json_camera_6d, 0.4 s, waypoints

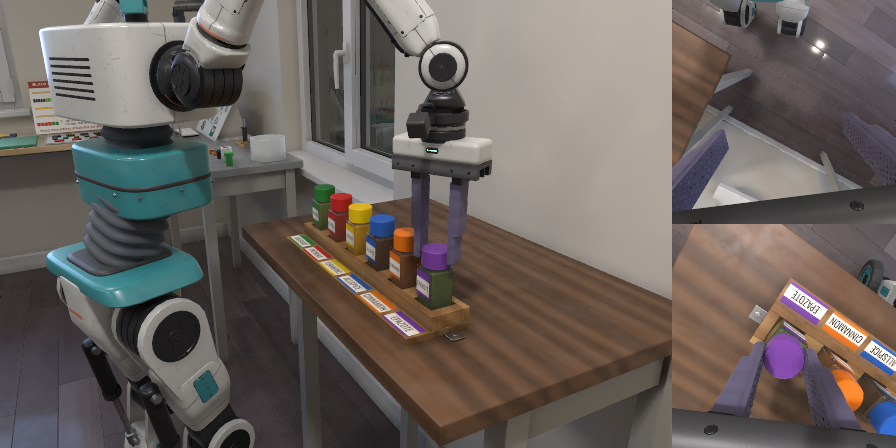R 146 40 785, 3 95 32, -78 -18 60, 42. L -307 -385 1299, 2 95 33, -90 -12 41, 128. Base. Camera 412, -2 -95 -33
{"right": {"position": [0.146, 0.040, 0.785], "rotation": [-0.626, 0.267, -0.732, -0.779, -0.184, 0.599], "gripper": 0.042}, "left": {"position": [-0.307, -0.385, 1.299], "rotation": [-0.429, 0.303, -0.851, -0.903, -0.122, 0.411], "gripper": 0.128}, "base": [0.000, 0.000, 0.000]}

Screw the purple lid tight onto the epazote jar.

{"right": {"position": [0.145, 0.039, 0.784], "rotation": [-0.630, 0.262, -0.731, -0.776, -0.190, 0.601], "gripper": 0.060}, "left": {"position": [-0.307, -0.385, 1.299], "rotation": [-0.428, 0.303, -0.851, -0.903, -0.122, 0.411], "gripper": 0.128}, "base": [0.000, 0.000, 0.000]}
